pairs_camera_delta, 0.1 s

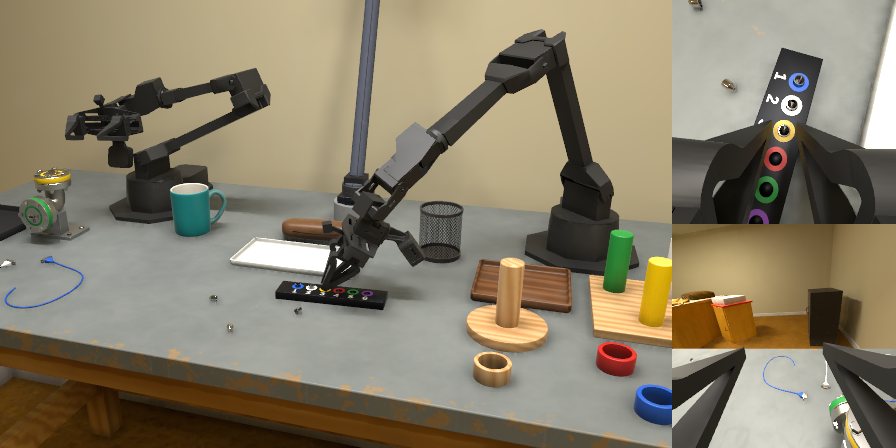R -498 -172 1307, -16 45 -88, -99 -3 17, 66. L -13 98 1107, -49 82 29, -1 -34 94, 21. Camera 506, -1 -94 -35

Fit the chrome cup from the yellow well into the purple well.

R: position x=+0 y=+0 z=+0 rotation rx=+0.0 ry=+0.0 rz=-0.1 | L: grip=-5
